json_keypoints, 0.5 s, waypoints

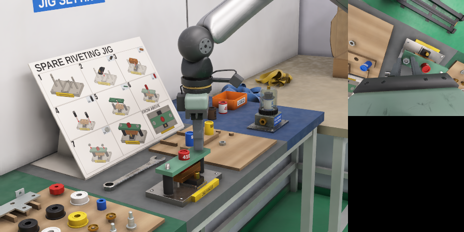R 455 431 87, 0 -1 -100, -47 88 -1, 25. Camera -113 1349 495, 54 -78 -30, -83 -56 -4
{"arm": {"points": [455.1, 431.6, 207.4, 466.1, 410.9, 87.5, 444.8, 450.6, 87.2]}}

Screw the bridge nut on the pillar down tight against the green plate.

{"arm": {"points": [454.7, 432.1, 207.3, 457.7, 421.8, 87.4, 452.0, 441.1, 87.3]}}
